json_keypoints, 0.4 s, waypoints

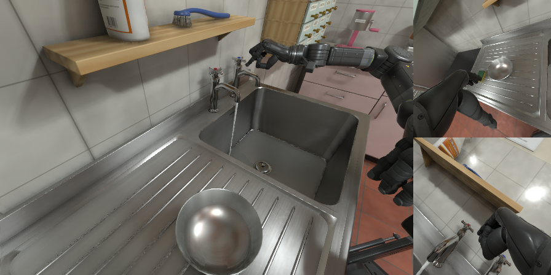R 456 -593 1112, 70 -31 -64, 62 -19 76, 0, tips 21 44 80, 17 50 125, 6 44 74, -10 40 66, -22 39 60. L 436 -22 1185, 0 0 -100, -100 0 0, 96, tips 15 12 123, 21 -106 124, 4 -106 125, -13 -107 122, -28 -104 102. Camera 709 82 1347, -11 -76 -65, -99 13 2
{"right": {"points": [372.3, -555.4, 1188.6, 450.1, -591.2, 1103.9, 462.4, -594.9, 1119.2], "thumb": [21.4, 44.3, 80.1], "index": [16.9, 49.8, 125.1], "middle": [6.4, 43.7, 74.2], "ring": [-10.3, 40.1, 66.2], "little": [-22.0, 38.8, 59.8]}, "left": {"points": [435.4, -21.7, 1304.8, 377.5, -21.6, 1184.7, 493.5, -21.5, 1184.8], "thumb": [15.0, 12.0, 123.1], "index": [21.1, -105.6, 124.2], "middle": [4.0, -106.2, 125.3], "ring": [-12.6, -106.9, 121.5], "little": [-28.1, -104.4, 102.2]}}

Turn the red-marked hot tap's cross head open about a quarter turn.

{"right": {"points": [354.8, -548.1, 1189.7, 432.2, -583.7, 1104.6, 444.6, -587.5, 1119.8], "thumb": [21.4, 44.4, 80.0], "index": [16.8, 48.2, 124.8], "middle": [6.4, 43.6, 74.8], "ring": [-10.3, 40.1, 66.0], "little": [-22.1, 38.7, 60.3]}, "left": {"points": [435.4, -21.7, 1304.7, 377.3, -21.7, 1184.7, 493.3, -21.6, 1184.6]}}
